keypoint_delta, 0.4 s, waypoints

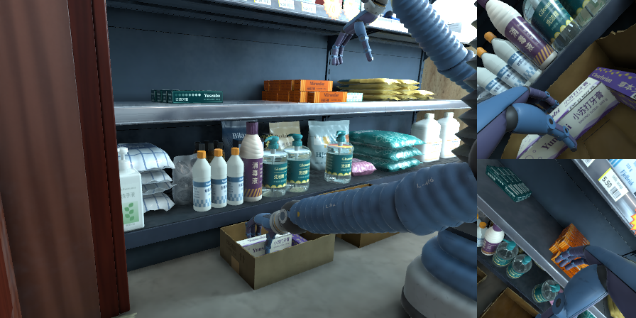R 374 -98 1057, 0 100 0, -51 1 86, 116, tips 15 -27 139, 23 111 142, 6 111 142, -11 112 137. L 81 484 879, -17 94 29, 47 34 -82, 48, tips 15 -11 144, 23 -73 142, 6 -74 142, -10 -75 137. Camera 530, 0 22 97, 100 -1 0

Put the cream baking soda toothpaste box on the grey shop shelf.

R500500500 L504347503493496513507506489t500492501i500506499m500503499r500503499
